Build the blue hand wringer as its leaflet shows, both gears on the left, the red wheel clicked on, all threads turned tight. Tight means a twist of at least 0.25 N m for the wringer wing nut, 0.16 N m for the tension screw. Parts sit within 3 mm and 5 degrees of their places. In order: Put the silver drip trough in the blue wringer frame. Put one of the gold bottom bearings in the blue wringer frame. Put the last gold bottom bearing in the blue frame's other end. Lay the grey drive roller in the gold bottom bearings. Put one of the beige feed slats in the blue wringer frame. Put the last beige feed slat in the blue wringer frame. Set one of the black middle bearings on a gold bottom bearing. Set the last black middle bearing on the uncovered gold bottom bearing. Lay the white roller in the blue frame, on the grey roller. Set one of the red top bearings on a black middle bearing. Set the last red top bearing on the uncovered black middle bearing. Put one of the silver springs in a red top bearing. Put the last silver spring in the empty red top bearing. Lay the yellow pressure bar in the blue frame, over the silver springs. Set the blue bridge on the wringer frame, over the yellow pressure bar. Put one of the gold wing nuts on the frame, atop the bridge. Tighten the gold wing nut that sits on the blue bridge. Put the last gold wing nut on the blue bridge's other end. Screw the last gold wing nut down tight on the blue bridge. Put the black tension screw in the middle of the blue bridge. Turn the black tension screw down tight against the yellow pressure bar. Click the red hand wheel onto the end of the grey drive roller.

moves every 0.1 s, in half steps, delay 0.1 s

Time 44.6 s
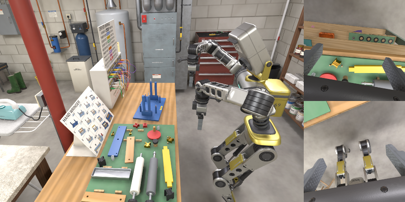C530 R560632533500600500521500598110e602589590 L559655455500600500479500402110e589587390

hold
R500494500 L500494500
R500480500e500482500 L500480500e500482500
R500464500e500464500 L500464500e500464500
R500454500e500454500 L500454500e500454500
R500458500e500456500 L500458500e500456500
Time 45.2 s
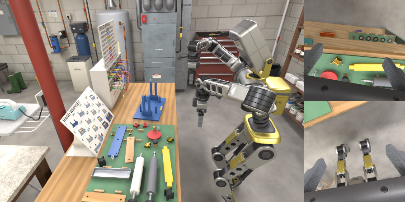C530 R560626533500600500521500598110e602585590 L559650455500600500479500402110e590583390

R500466500e499462502 L500466500e497460501
R500484500e499478502 L500484500
R500496500 L500496500
hold
hold
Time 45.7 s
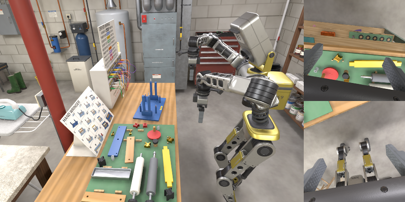C530 R560621533500600500521500598110e602577590 L559644455500600500479500402110e589576390

hold
hold
B500500498
B500500494
B500500489
B500500484
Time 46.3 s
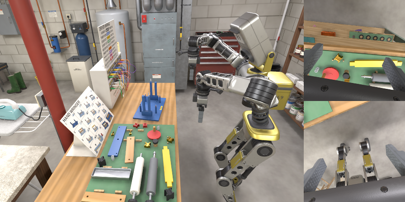C530 R561620534500600500522500597110e604577591 L559644456500600500478500402110e588576391

B500500479
B500500474
L499500502 B500500469
B500500464
B500500459
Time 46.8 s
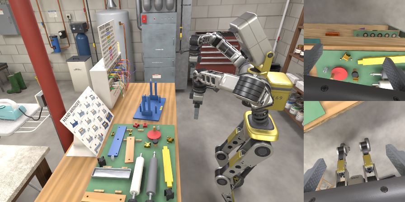C530 R564620541500600500530500595110e612577594 L556644464500600500470500405110e580576397

R502500501 B500500455
B500500451
B500500447
B500500442
B500500439
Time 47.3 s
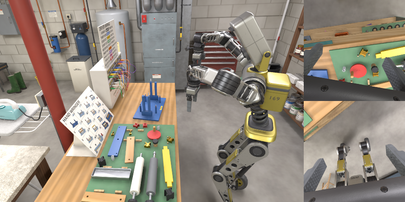C530 R576620558500600500548500588110e635577601 L552644483500600500452500412110e561576415

B500500435
B500500432
B500500429
B500500427
R502500501 B500500424
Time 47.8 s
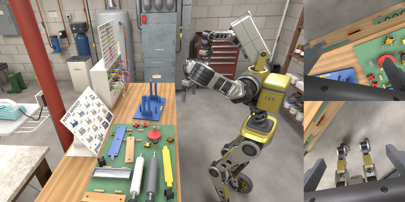C530 R593620573500600500567500574110e658577602 L553644506500600500433500425110e547575435

L502500501 B500500421
B500500419
B500500417
B500500416
B500500415
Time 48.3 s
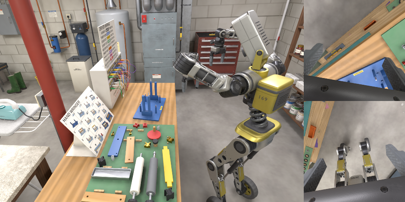C530 R620620587500600500586500551110e690577596 L562644535500600500414500448110e535575469

B500500414
B500500413
B500500413
B500500413
B500500413
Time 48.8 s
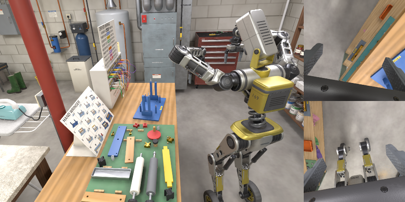C530 R652620593500600500598500521110e722577579 L580644562500600500402500479110e534575508

B500500414
B500500415
B500500416
B500500418
B500500420
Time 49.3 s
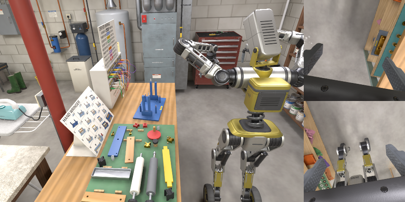C530 R684620588500600500599500489110e746577552 L606644582500600500401500511110e545575545

B500500421
B500500423
B500500426
B500500430
B500500433
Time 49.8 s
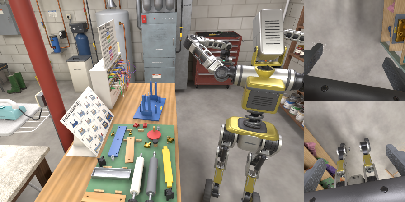C530 R711620575500600500592500460110e759577522 L634644591500600500408500539110e566575574

B500500436
B500500439
R499500502 B500500443
B500500447
L499500502 B500500451
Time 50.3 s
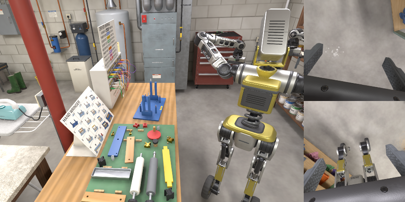C530 R729620559500600500580500440110e763577497 L658644593500600500420500560110e587575592

B500500455
B500500460
B500500465
B500500469
B500500474
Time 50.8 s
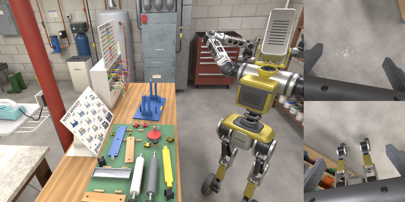C530 R738620546500600500569500428110e762577479 L675644591500600500431500572110e604575602

L498500499 B500500479
B500500484
R499500502 B500500489
B500500494
B498500501
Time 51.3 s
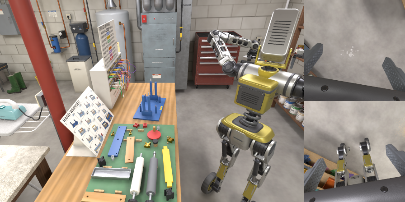C530 R742620539500600500564500423110e761577471 L682644589500600500436500577110e612576605

B492500511
B483499522
R496498500 L496498500 B473499533
B465499544
B458498553
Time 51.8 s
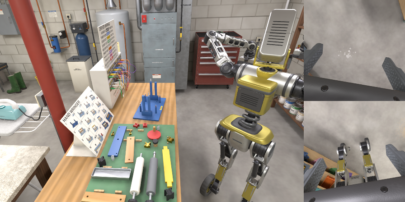C530 R735621540500600500568500426110e757577473 L671644586500600500432500573110e601576598

B452497561
L498500499 B447497568
R498498499 B443496573
B440496577
B439495579
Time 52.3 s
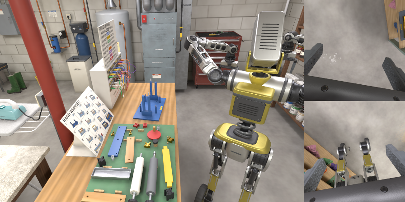C530 R698620538500600500585500447110e736577480 L625644566500600500415500553110e550576554

B439495578
L501498498 B441496576
B444496573
B448497568
B453497560
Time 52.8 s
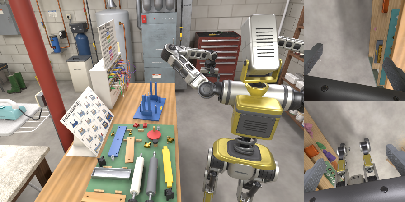C530 R664620527500600500596500471110e718577481 L587644535500600500404500529110e520576510

B459498552
R502502501 B466499543
B475499532
L503502504 B484500521
R504502502 B493500510
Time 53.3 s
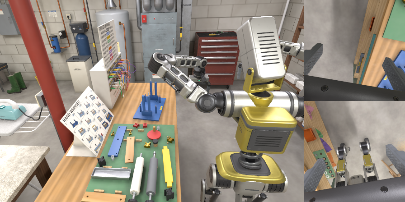C530 R643620514500600500599500489110e705577478 L565644507500600500401500511110e504576471

R504502502
hold
hold
hold
hold
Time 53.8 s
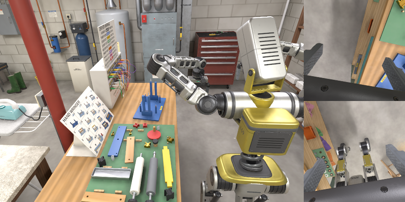C530 R642621513500600500600500490110e704577478 L564644505500600500400500510110e504576467

hold
L500500504501498498500
L498502508504494497500
L498504512505492494500
L497504514506490492500
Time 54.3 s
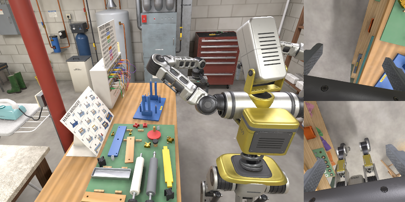C530 R642621513500600500600500490110e704577478 L564644506502600502400502507110e503576467

L496502521509486491500e490504488
L496504525510482489500e490502485
L494504529512480486500e486510484
L491504534513478484500e481516481
L491504538515476481500e482516479
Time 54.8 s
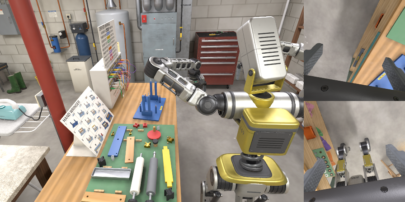C530 R642621513500600500600500490110e704578478 L562645513513598513401514490110e499579463

L490504540516474479500e480518478
L489502542517472477500e478522477
L488502544517470475500e476526476
L488502545518470471500e477530475
L487500547518470469500e475534474
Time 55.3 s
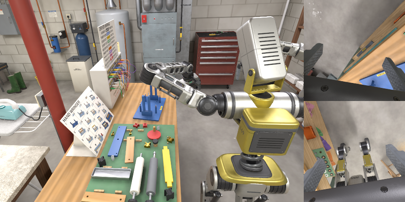C530 R642621513500600500600500490110e704577478 L559646525529590533413539469110e493585457

L487500547519470467500e477538475
L487498547519470463500e477542475
L488496545519470460500e479546475
L491496543519472456500e481550476
L495492540518474453500e481558476
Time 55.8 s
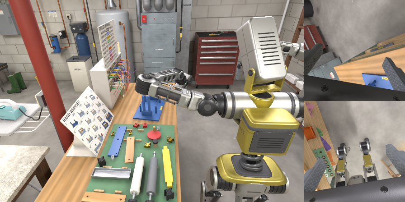C530 R642621513500600500600500490110e704577478 L556646537543572555440568458110e488594451

L497482539521478450500e484560478
L500468543526482450500e488562485
L497454544530484448500e495564488
L493446544532486447500
L491438538535488446500
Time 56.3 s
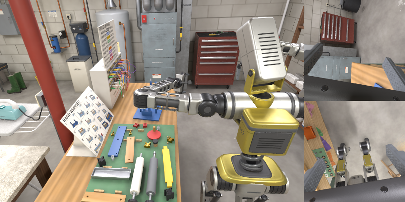C530 R642621513500600500600500490110e704578478 L555638548557532576487595470110e485610446

L486438531535490446500e503566499
L482440522536492444500e510572503
L481440515539492443500e513576505
L479446505539494443500e519578510
L479448496541496443500e526578516
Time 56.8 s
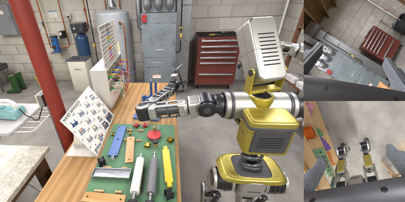C530 R642621513500600500600500490110e704577478 L551621554552475582538592504110e486630447

L482452486541498443500e530576520
L487458477541500443500e536572526
L490464468543504444500e543570529
L493472458545506444500e549568532
L491478448547504445500e552564534
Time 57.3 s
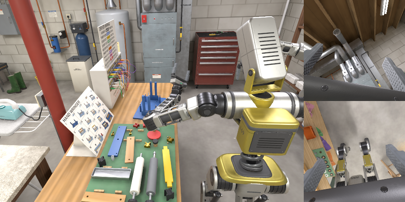C530 R642621513500600500600500490110e704577478 L547609547521421558582547534110e498653454

L458478438549490445500e551558522
L395480425548460446500e541552495
L342494409538432450500e528546467
L324514392530420452500e521542450
L326528375524416449500e521536448
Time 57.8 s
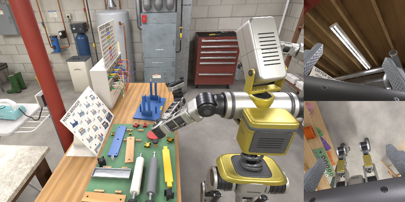C530 R642621513500600500600500490110e704577478 L523607528471407523572494569110e506664453

L334536364523416444500e524532454
L348536355523416440500e525528466
L365540348523418435500e524524476
L385552340523420431500e524522481
L408564339522424428500e524520483
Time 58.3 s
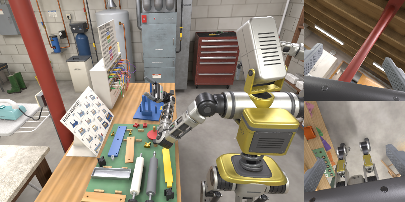C530 R642621513500600500600500490110e704577478 L483617491431437465492458590110e512672442

L429546355529434432500e518512509
L446502393538448445500e507498551
L457472423540462458500e499482580
L460468434542472463500e493472587
L464478431544478464500e491464581
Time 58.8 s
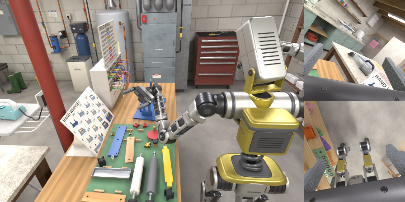C530 R642621513500600500600500490110e704577478 L467621460440492421431456557110e515673449

L469480425545476474500e486456574
L473474414542464493500e476444567
L477472402540454505500e470436557
L482480396537450506500e467430546
L488496397535450502500e467428537
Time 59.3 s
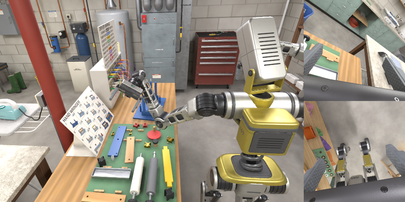C530 R642621513500600500600500490110e704578478 L459615437468534411414451512110e511660469

L494514400532452499500e470430527
L497528406532456494500e470430518
L502540415530462491500e471432512
L503554425530466486500e475438505
L505564435528470485500e474440498
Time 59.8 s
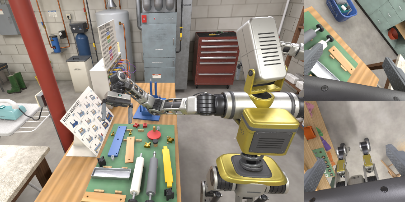C530 R642621513500600500600500490110e704577478 L458624411510563423417463458110e501638476

L506570445527474483500e478444495
L507576456525478482500e480448492
L508580468525482482500e479454484
L507582479525484482500e481456481
L507582490525488482500e482460479
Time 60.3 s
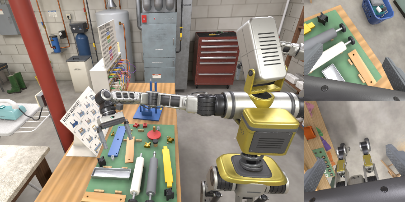C530 R642621513500600500600500490110e704577478 L460642400534575443423487437110e496626473

L504582500525490486500e483464477
L499580511522486496500e486470479
L489566517518478509500e487478477
L479546518512470520500e489482478
L476532517508466524500e491482482
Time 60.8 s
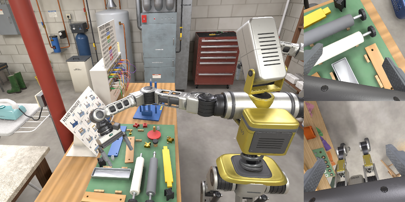C530 R642620513500600500600500490110e704577478 L458663402543584468436503423110e491617466

L476524515506464523500
L476518515505466521500
L479514514504468518500
L482514513505470516500
L483512511504474513500
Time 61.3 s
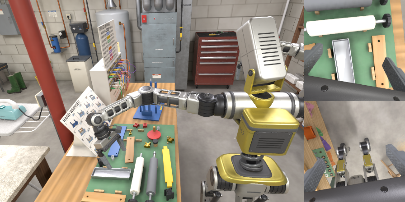C530 R642621513500600500600500490110e704577478 L453668406535592482461497408110e489615462

L484510510505476512500
L485510510503478511500
L486508509504480509500
L489506508505482507500
L490506506503484506500
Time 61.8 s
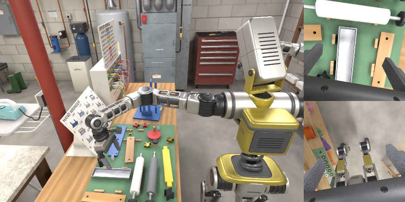C530 R642621513500600500600500490110e704577478 L449671409528596494483499401110e488614459

L492506507502488505500
L495504506503492504500
L496502503502494501500
hold
L500500500500498500500
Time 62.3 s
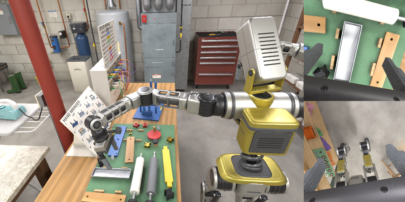C530 R642621513500600500600500490110e704577478 L447672410526596498491500400110e488614458

hold
hold
hold
L499516502
L500534504
L499554506
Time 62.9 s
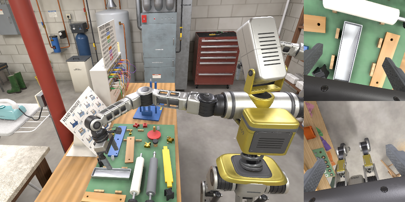C530 R642621513500600500600500490110e704577478 L447673410526597498491500400110e488614458

L501568507500500500464
L501576507
L498574508
L499558506
L500538504
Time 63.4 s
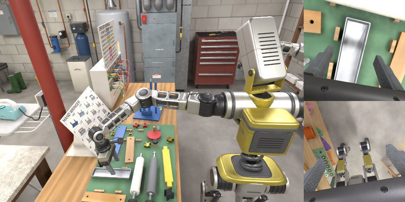C530 R642621513500600500600500490110e704577478 L447691412526596498491500400074e487615455

L499518502
L500506500
hold
hold
hold
hold
